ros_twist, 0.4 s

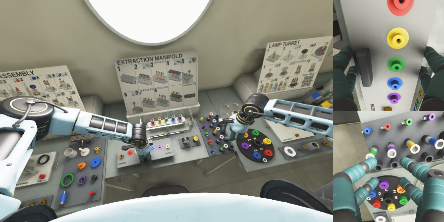R 362 -338 146, 0 0 -100, 99 -10 0, 33, tips 19 -25 132, 19 25 131, -19 24 131, -19 -25 131. L 342 87 37, 0 0 -100, 99 13 0, 102, tips 19 59 132, 19 -59 132, -19 -59 132, -19 59 132. Base. Head -5 55. Camera 125 -8 718, 57 -5 -82, -9 -100 0

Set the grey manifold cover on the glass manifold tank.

right_twist: {linear: {x: 0.000, y: 0.000, z: 0.000}, angular: {x: 0.00, y: 0.00, z: 0.00}}
right_gripper: {position: 0.033}
right_thumb: {thumb_x: 0.000, thumb_y: 0.000, thumb_z: 0.000}
right_index: {index_x: 0.000, index_y: 0.000, index_z: 0.000}
right_middle: {middle_x: 0.000, middle_y: 0.000, middle_z: 0.000}
right_ring: {ring_x: 0.000, ring_y: 0.000, ring_z: 0.000}
left_twist: {linear: {x: -0.001, y: 0.001, z: 0.026}, angular: {x: 0.00, y: 0.00, z: 0.00}}
left_gripper: {position: 0.082}
left_thumb: {thumb_x: 0.000, thumb_y: -0.109, thumb_z: -0.008}
left_index: {index_x: 0.000, index_y: 0.160, index_z: -0.036}
left_middle: {middle_x: 0.000, middle_y: 0.161, middle_z: -0.036}
left_ring: {ring_x: 0.000, ring_y: -0.162, ring_z: -0.036}
cmd_vel: {linear: {x: 0.000, y: 0.000}, angular: {z: 0.000}}
head: {pan: 0.00, tilt: 0.00}
